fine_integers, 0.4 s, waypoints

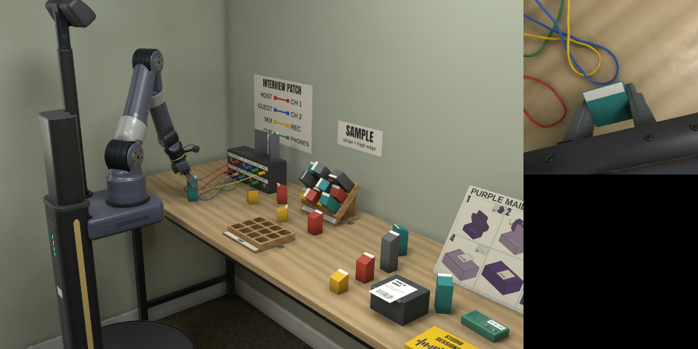R 405 113 75, 38 -16 -91, -41 -91 0, 40. Base. Camera -781 -1911 884, 58 75 -31, 79 -61 -1
40509,11304,7474,29270,-6226,6300,3951,0,0,0

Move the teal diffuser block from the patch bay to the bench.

40493,11304,7504,29265,-6227,6302,5451,-9,46,0
